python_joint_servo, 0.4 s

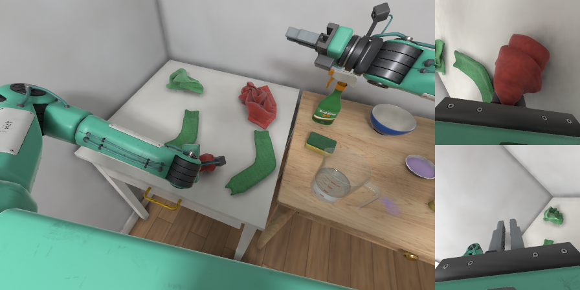R joints 97 49 -99 107 37 8 96, 655 -53 1154, 44 90 0, 69 -33 -64, 10. L joints 75 41 -114 128 19 -85 22, 503 175 783, 66 11 -74, -73 -12 -67, 8. Torso joints 591. Base. Head 12 52. Camera 129 15 1375, 60 13 -79, 21 -98 0
right.servo_j([1.697, 0.860, -1.721, 1.872, 0.654, 0.140, 1.670])
right.gripper.move(0.010)
left.servo_j([1.311, 0.722, -1.982, 2.234, 0.323, -1.491, 0.380])
left.gripper.move(0.008)
torso.move(0.591)
base.move(0.000, 0.000, 0.000)
head.move(0.210, 0.907)

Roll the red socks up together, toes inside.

left.servo_j([1.316, 0.725, -1.978, 2.236, 0.331, -1.490, 0.375])
left.gripper.move(0.034)
